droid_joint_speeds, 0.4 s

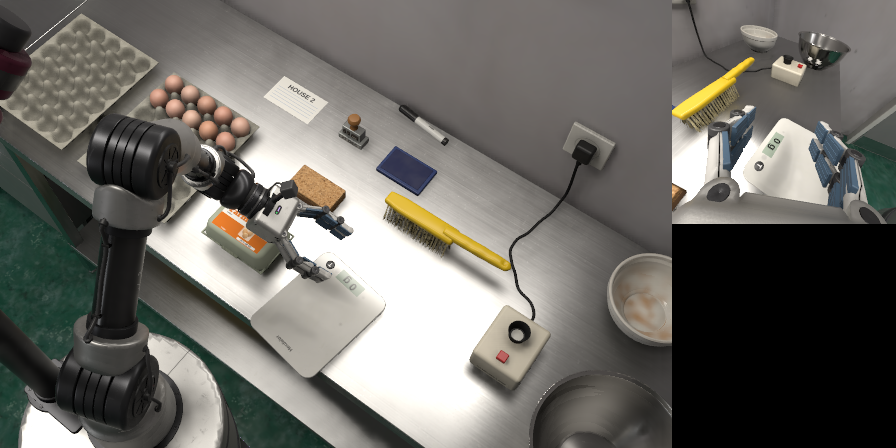R joints -19 36 121 -72 66 -26, 458 -87 128, 20 -85 -49, -97 -22 0, 86. Torso joints 89. Camera -43 -483 1391, 38 29 -87, 60 -80 0

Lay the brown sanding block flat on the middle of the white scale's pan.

[-0.21, 0.36, -0.89, 0.51, 0.25, -0.48, 0.28, 0.000]
